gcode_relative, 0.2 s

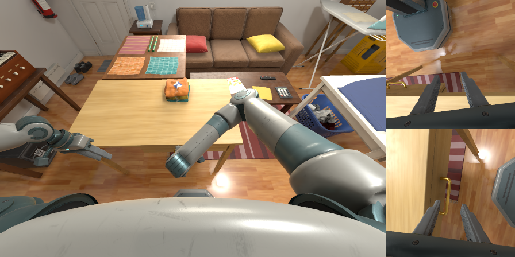R 369 54 764, 43 -1 -90, -90 0 -43, 49. L 338 429 853, 0 -26 -97, 0 97 -26, 50. Base. Head 0 57. Camera 124 3 1444, 54 0 -84, 0 -100 0

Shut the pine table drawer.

T1 G91 G1 X-16.0 Y-4.1 Z14.7 A0.3 B3.9 C-0.9 S58.7
